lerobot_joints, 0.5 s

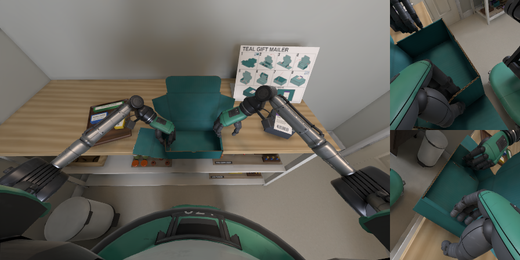R joints 36 37 -38 99 75 -84 -54, 432 -121 95, 0 -8 -100, -4 100 -8, 44, tips 15 17 124, 22 76 125, 4 77 125, -13 77 121, -28 79 109. L joints 34 39 -40 88 88 -84 -57, 397 140 45, -27 -2 -96, -1 100 -2, 0, tips 16 -33 123, 21 -46 124, 4 -43 123, -13 -47 122, -28 -49 110. Torso joints 314. Base. Head 2 50. Camera 100 3 561, 60 3 -80, 4 -100 0
{"right_j1.pos": 36.0, "right_j2.pos": 37.2, "right_j3.pos": -37.6, "right_j4.pos": 99.3, "right_j5.pos": 75.4, "right_j6.pos": -84.0, "right_j7.pos": -54.3, "right_grip.pos": 46, "right_thumb_x.pos": 15.2, "right_thumb_y.pos": 17.2, "right_thumb_z.pos": 123.9, "right_index_x.pos": 21.6, "right_index_y.pos": 75.9, "right_index_z.pos": 125.0, "right_middle_x.pos": 4.2, "right_middle_y.pos": 76.6, "right_middle_z.pos": 124.9, "right_ring_x.pos": -12.6, "right_ring_y.pos": 77.1, "right_ring_z.pos": 121.3, "right_little_x.pos": -27.8, "right_little_y.pos": 79.1, "right_little_z.pos": 109.5, "left_j1.pos": 33.6, "left_j2.pos": 38.8, "left_j3.pos": -40.1, "left_j4.pos": 88.4, "left_j5.pos": 87.9, "left_j6.pos": -84.4, "left_j7.pos": -56.9, "left_grip.pos": 0, "left_thumb_x.pos": 15.8, "left_thumb_y.pos": -32.5, "left_thumb_z.pos": 122.9, "left_index_x.pos": 21.2, "left_index_y.pos": -46.0, "left_index_z.pos": 124.0, "left_middle_x.pos": 4.3, "left_middle_y.pos": -42.6, "left_middle_z.pos": 122.7, "left_ring_x.pos": -12.9, "left_ring_y.pos": -46.7, "left_ring_z.pos": 121.6, "left_little_x.pos": -27.7, "left_little_y.pos": -49.1, "left_little_z.pos": 109.6, "t1.pos": 314.0, "forward.pos": 0.0, "left.pos": 0.0, "turn_left.pos": 0.0, "pan.pos": 2.5, "tilt.pos": 50.0}

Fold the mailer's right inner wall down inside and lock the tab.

{"right_j1.pos": 34.5, "right_j2.pos": 37.2, "right_j3.pos": -38.1, "right_j4.pos": 96.4, "right_j5.pos": 74.8, "right_j6.pos": -82.2, "right_j7.pos": -57.5, "right_grip.pos": 47, "right_thumb_x.pos": 15.3, "right_thumb_y.pos": 16.9, "right_thumb_z.pos": 123.9, "right_index_x.pos": 21.4, "right_index_y.pos": 76.9, "right_index_z.pos": 125.4, "right_middle_x.pos": 4.2, "right_middle_y.pos": 76.7, "right_middle_z.pos": 124.8, "right_ring_x.pos": -12.6, "right_ring_y.pos": 77.5, "right_ring_z.pos": 121.1, "right_little_x.pos": -27.8, "right_little_y.pos": 79.3, "right_little_z.pos": 109.5, "left_j1.pos": 33.8, "left_j2.pos": 38.3, "left_j3.pos": -40.4, "left_j4.pos": 87.5, "left_j5.pos": 87.6, "left_j6.pos": -84.5, "left_j7.pos": -57.3, "left_grip.pos": 0, "left_thumb_x.pos": 18.7, "left_thumb_y.pos": -58.4, "left_thumb_z.pos": 112.8, "left_index_x.pos": 18.4, "left_index_y.pos": -29.8, "left_index_z.pos": 115.1, "left_middle_x.pos": 6.3, "left_middle_y.pos": -31.7, "left_middle_z.pos": 114.8, "left_ring_x.pos": -12.9, "left_ring_y.pos": -46.6, "left_ring_z.pos": 121.6, "left_little_x.pos": -27.7, "left_little_y.pos": -49.1, "left_little_z.pos": 109.6, "t1.pos": 313.1, "forward.pos": -0.1, "left.pos": -0.2, "turn_left.pos": 0.0, "pan.pos": 2.5, "tilt.pos": 50.0}
